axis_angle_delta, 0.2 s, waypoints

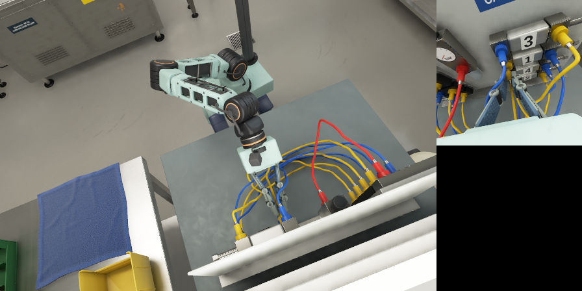R 658 -170 199, 77 -10 -63, -14 -99 0, 13. Camera 803 -270 934, -47 5 -88, 45 87 -19

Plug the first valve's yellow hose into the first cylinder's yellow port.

position: 1.6 -0.3 -0.1; rotation: 0.13 0.99 -0.05 0.7; gripper: 0.0
